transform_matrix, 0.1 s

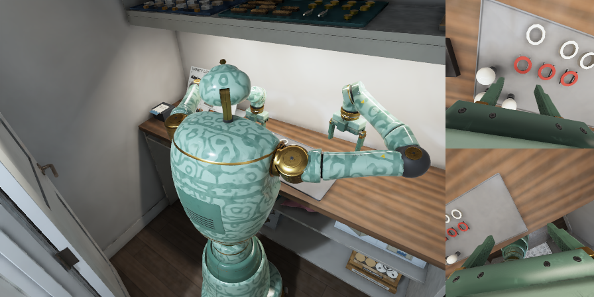R 370 -336 1087, -2 0 -100, -39 -92 1, 110. L 478 102 945, -2 2 -100, -12 -99 -2, 63. Base. Camera -541 -443 1772, 62 48 -63, 54 -83 -10
right matrix: 0.920 -0.391 -0.019 0.370 -0.391 -0.920 -0.003 -0.336 -0.016 0.010 -1.000 1.087; gripper: 0.110
left matrix: 0.993 -0.116 -0.016 0.478 -0.116 -0.993 0.018 0.102 -0.018 -0.016 -1.000 0.945; gripper: 0.063
base: 0.000 0.000 0.000

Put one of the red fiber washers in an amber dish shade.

right matrix: 0.920 -0.391 -0.019 0.370 -0.391 -0.920 -0.001 -0.335 -0.017 0.009 -1.000 1.087
left matrix: 0.987 -0.159 -0.003 0.484 -0.159 -0.987 0.016 0.048 -0.006 -0.015 -1.000 0.931
